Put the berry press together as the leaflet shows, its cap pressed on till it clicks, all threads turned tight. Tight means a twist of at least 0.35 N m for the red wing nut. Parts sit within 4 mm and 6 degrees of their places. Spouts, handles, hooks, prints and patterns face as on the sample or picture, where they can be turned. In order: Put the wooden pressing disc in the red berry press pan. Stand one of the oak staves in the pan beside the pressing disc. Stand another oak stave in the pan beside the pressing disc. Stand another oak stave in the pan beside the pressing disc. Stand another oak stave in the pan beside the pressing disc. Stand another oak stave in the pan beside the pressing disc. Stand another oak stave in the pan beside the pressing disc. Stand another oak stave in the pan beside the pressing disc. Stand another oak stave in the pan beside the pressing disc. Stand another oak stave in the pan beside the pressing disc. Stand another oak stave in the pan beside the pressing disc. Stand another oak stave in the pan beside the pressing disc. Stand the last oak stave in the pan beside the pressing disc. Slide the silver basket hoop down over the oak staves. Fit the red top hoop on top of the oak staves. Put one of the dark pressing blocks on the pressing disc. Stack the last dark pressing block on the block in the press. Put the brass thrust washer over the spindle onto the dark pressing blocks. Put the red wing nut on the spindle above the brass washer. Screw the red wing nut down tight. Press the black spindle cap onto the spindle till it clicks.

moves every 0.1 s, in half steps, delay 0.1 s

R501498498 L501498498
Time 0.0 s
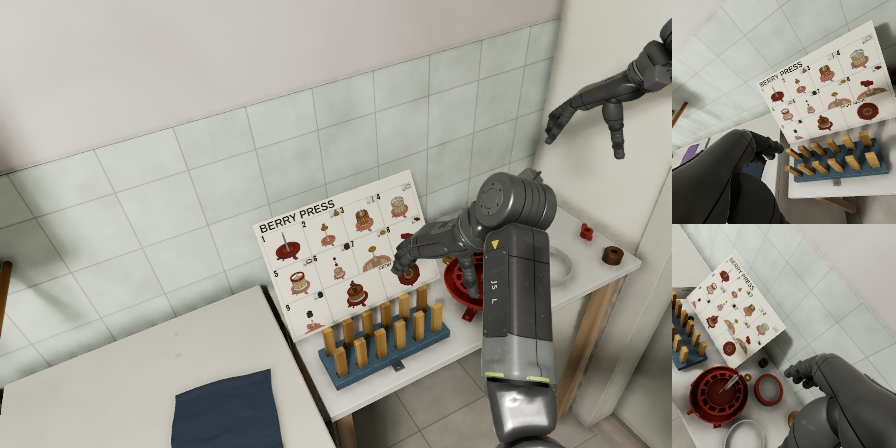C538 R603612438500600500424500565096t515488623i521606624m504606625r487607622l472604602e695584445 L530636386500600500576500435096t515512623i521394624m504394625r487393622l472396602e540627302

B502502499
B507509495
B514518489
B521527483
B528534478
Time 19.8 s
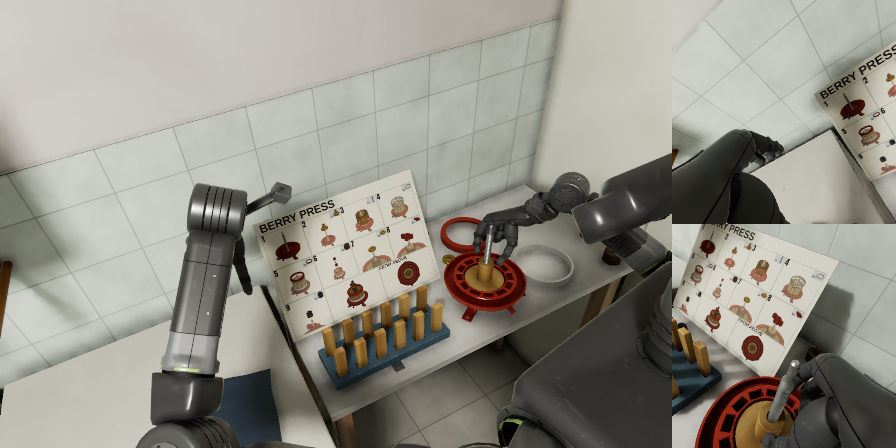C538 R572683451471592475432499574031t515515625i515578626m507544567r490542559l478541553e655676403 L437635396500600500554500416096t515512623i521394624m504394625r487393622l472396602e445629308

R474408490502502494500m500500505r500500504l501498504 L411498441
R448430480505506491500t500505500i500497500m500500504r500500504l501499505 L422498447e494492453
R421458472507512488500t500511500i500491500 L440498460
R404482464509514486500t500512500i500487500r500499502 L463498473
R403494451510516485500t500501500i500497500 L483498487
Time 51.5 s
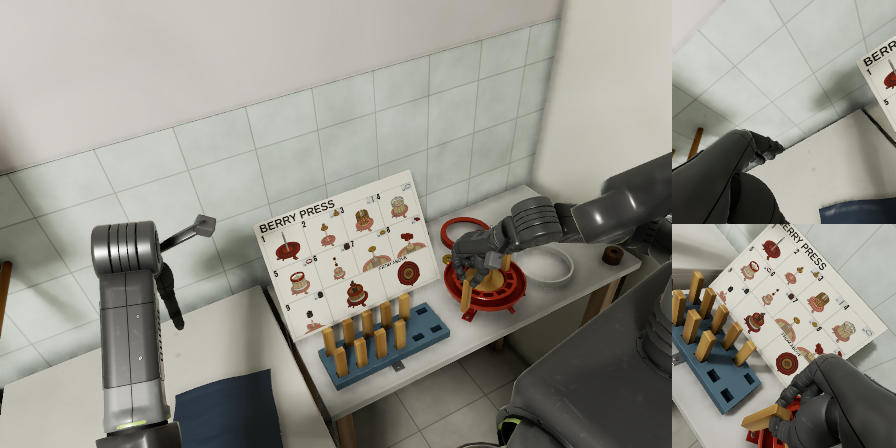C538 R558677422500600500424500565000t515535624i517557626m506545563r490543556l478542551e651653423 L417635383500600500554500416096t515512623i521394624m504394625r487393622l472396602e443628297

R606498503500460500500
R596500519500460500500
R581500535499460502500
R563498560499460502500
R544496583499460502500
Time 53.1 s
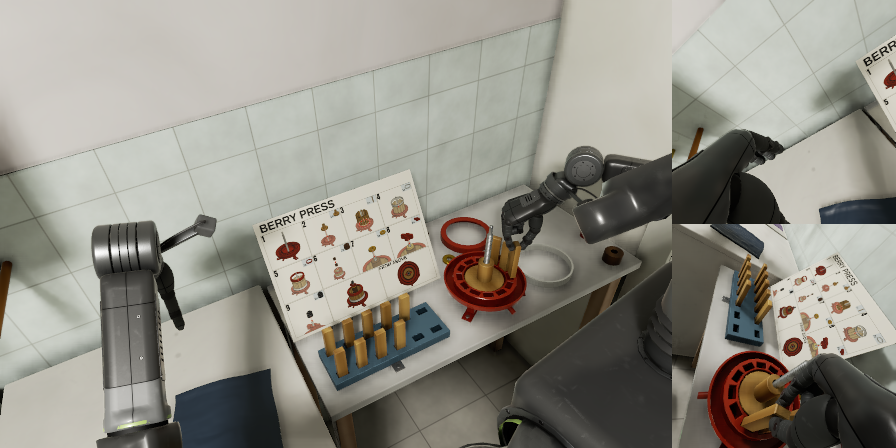C538 R585680448500600500400500509000t515535624i517557626m506545563r490543556l478542551e677634411 L417635383500600500554500416096t515512623i521394624m504394625r487393622l472396602e443628298

hold
R498498499
hold
hold
hold
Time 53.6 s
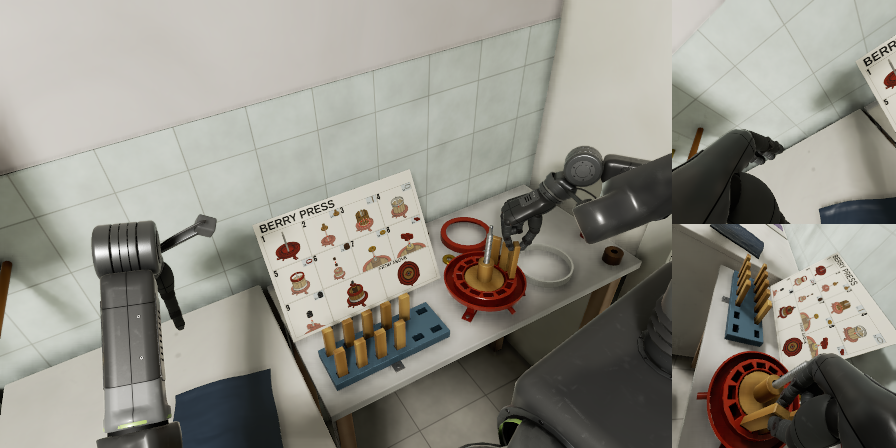C538 R585680448500600500400500509001t517535624i517556626m506545563r490543556l478542551e677634411 L417635383500600500554500416096t515512623i521394624m504394625r487393622l472396602e443628298

hold
R500498500
R498498499503498499500
R497500501
R498500499503498499500
R498500499
R499502497
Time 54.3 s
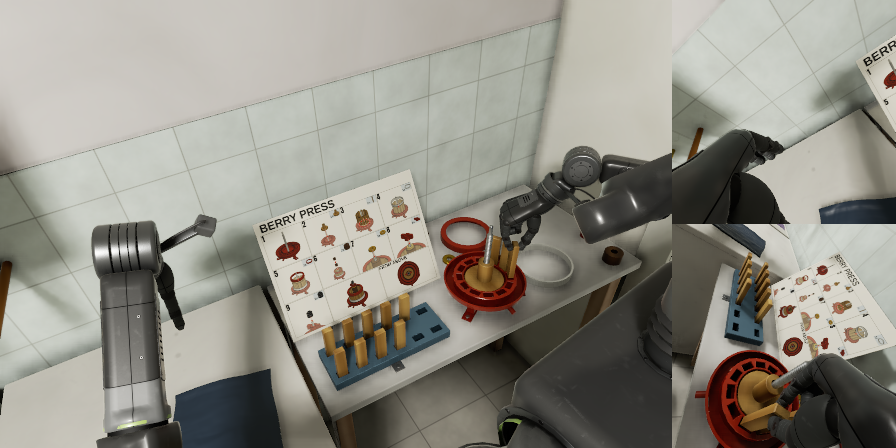C538 R585680449501600502400501508001t517535624i517556626m506545563r490543556l478542551e676635411 L417635383500600500554500416096t515512623i521394624m504394625r487393622l472396602e443628298

R501506498
R503510499
R502510501
R500510500
R499510497
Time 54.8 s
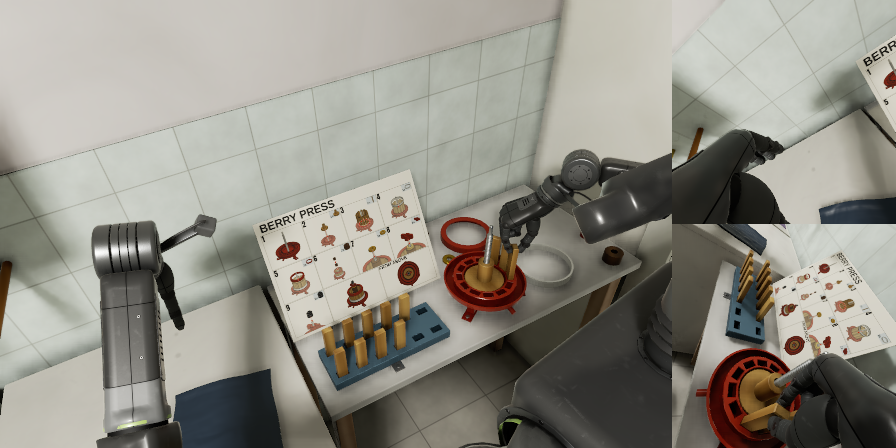C538 R585683449501600502400501508001t517535624i517556626m506545563r490543556l478542551e676635411 L417635383500600500554500416096t515512623i521394624m504394625r487393622l472396602e443628298

R501512498
R501512498t501515495i501486495
R501510498
R501508498
hold
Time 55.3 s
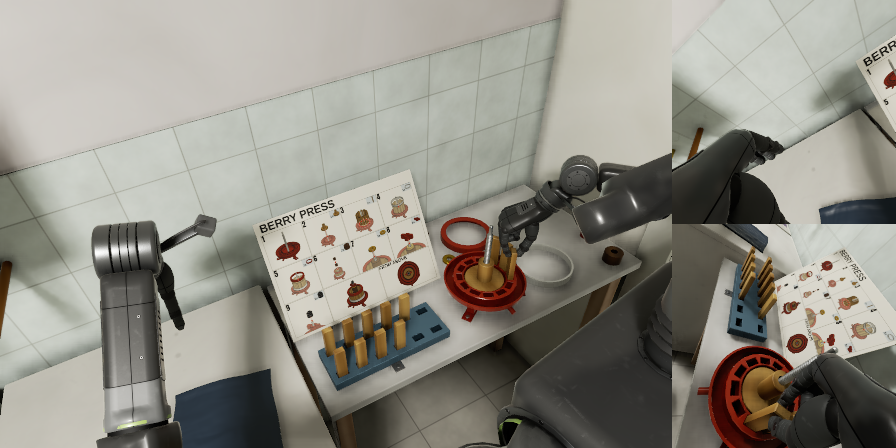C538 R585686449501600502400501508000t516535624i516557626m507545563r490543556l478542551e676636411 L417635383500600500554500416096t515512623i521394624m504394625r487393622l472396602e443628298

hold
hold
Rt501509497i502491497
R500500500t500502500i500498500
Rt500499500i500501500
R501498498t500498500i500501500
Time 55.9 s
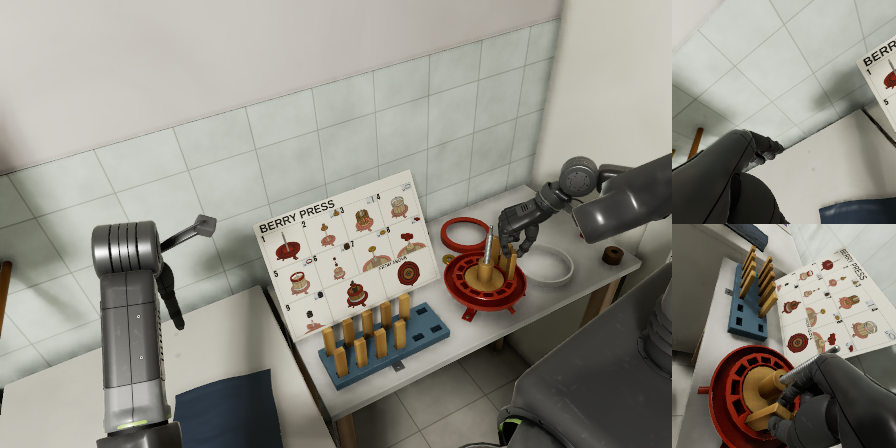C538 R584686449501600502400501508002t516534625i516558626m507545563r490543556l478542551e676636411 L417635383500600500554500416096t515512623i521394624m504394625r487393622l472396602e443628298

R501488498i500502499
R501470498t500498500i499503500
R500440500t500494500i499507500m500500502r500498502l500499502
R501416498i499506500m500497504r500499504l500499503
R497398497t500497500m500499507r500497505l501498506
